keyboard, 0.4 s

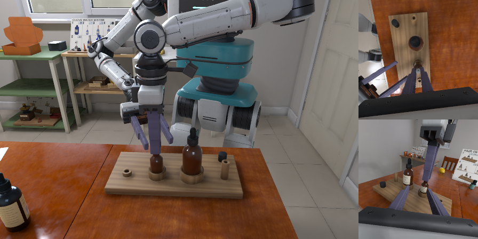R -59 364 586, 40 27 -88, -91 0 -42, 60. L -58 335 516, 0 100 0, 1 0 -100, 15. Base. Camera 446, 0 45 89, 100 0 0

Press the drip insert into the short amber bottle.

L> r1 z11
